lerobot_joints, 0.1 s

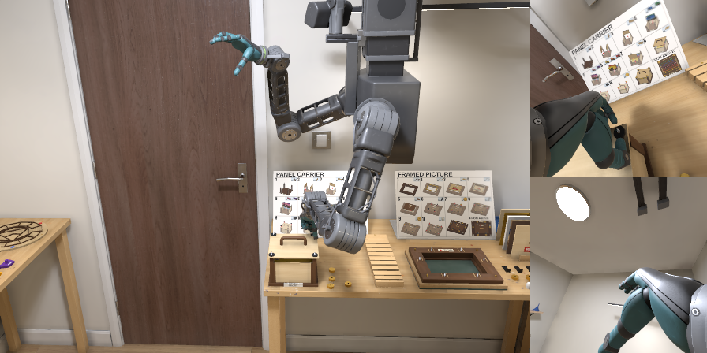R joints 61 7 -34 119 19 -56 50, 503 91 834, 53 77 -34, 48 6 88, 96, tips 15 -12 123, 21 106 124, 4 106 125, -13 107 122. L joints 17 30 -78 113 22 -49 7, 230 -60 125, -4 -2 -100, -30 95 0, 17, tips 17 -24 107, 17 -69 108, 6 -44 70, -10 -41 62. Torso joints 654. Base. Camera 210 1599 992, 11 -93 -35, -99 -11 -3
{"right_j1.pos": 60.9, "right_j2.pos": 7.0, "right_j3.pos": -33.9, "right_j4.pos": 119.1, "right_j5.pos": 19.2, "right_j6.pos": -56.3, "right_j7.pos": 50.1, "right_grip.pos": 100, "right_thumb_x.pos": 15.0, "right_thumb_y.pos": -12.1, "right_thumb_z.pos": 123.1, "right_index_x.pos": 21.1, "right_index_y.pos": 105.7, "right_index_z.pos": 124.2, "right_middle_x.pos": 4.0, "right_middle_y.pos": 106.3, "right_middle_z.pos": 125.3, "right_ring_x.pos": -12.5, "right_ring_y.pos": 106.7, "right_ring_z.pos": 121.6, "left_j1.pos": 17.5, "left_j2.pos": 30.3, "left_j3.pos": -78.4, "left_j4.pos": 112.8, "left_j5.pos": 21.6, "left_j6.pos": -49.3, "left_j7.pos": 6.6, "left_grip.pos": 18, "left_thumb_x.pos": 16.7, "left_thumb_y.pos": -24.3, "left_thumb_z.pos": 106.9, "left_index_x.pos": 17.1, "left_index_y.pos": -69.3, "left_index_z.pos": 107.8, "left_middle_x.pos": 6.4, "left_middle_y.pos": -43.9, "left_middle_z.pos": 69.9, "left_ring_x.pos": -10.3, "left_ring_y.pos": -40.9, "left_ring_z.pos": 62.4, "t1.pos": 654.1, "forward.pos": 0.0, "left.pos": 0.0, "turn_left.pos": 0.0}

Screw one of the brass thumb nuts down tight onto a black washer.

{"right_j1.pos": 60.9, "right_j2.pos": 7.0, "right_j3.pos": -33.9, "right_j4.pos": 119.1, "right_j5.pos": 19.2, "right_j6.pos": -56.3, "right_j7.pos": 50.1, "right_grip.pos": 100, "right_thumb_x.pos": 14.9, "right_thumb_y.pos": -12.0, "right_thumb_z.pos": 123.1, "right_index_x.pos": 21.1, "right_index_y.pos": 105.6, "right_index_z.pos": 124.3, "right_middle_x.pos": 3.9, "right_middle_y.pos": 106.3, "right_middle_z.pos": 125.3, "right_ring_x.pos": -12.6, "right_ring_y.pos": 106.7, "right_ring_z.pos": 121.6, "left_j1.pos": 17.5, "left_j2.pos": 30.3, "left_j3.pos": -78.4, "left_j4.pos": 112.9, "left_j5.pos": 21.6, "left_j6.pos": -49.4, "left_j7.pos": 6.7, "left_grip.pos": 18, "left_thumb_x.pos": 16.5, "left_thumb_y.pos": -23.9, "left_thumb_z.pos": 107.5, "left_index_x.pos": 16.8, "left_index_y.pos": -70.0, "left_index_z.pos": 108.1, "left_middle_x.pos": 6.4, "left_middle_y.pos": -43.7, "left_middle_z.pos": 73.0, "left_ring_x.pos": -10.4, "left_ring_y.pos": -40.5, "left_ring_z.pos": 64.8, "t1.pos": 654.1, "forward.pos": -0.1, "left.pos": 0.0, "turn_left.pos": 0.0}
